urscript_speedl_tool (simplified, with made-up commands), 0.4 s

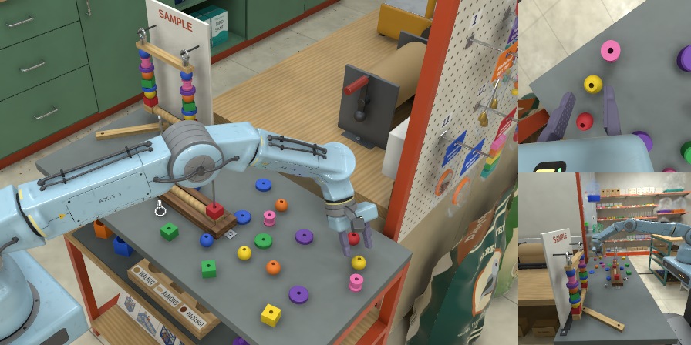R 211 911 812, 23 87 -45, -89 0 -46, 45. Camera 963, 1 65 76, 100 -2 0

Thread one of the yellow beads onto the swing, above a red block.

speedl(in_tool([-0.016, -0.006, 0.079, 0.00, 0.00, 0.00]), a=5)
rq_move(97)
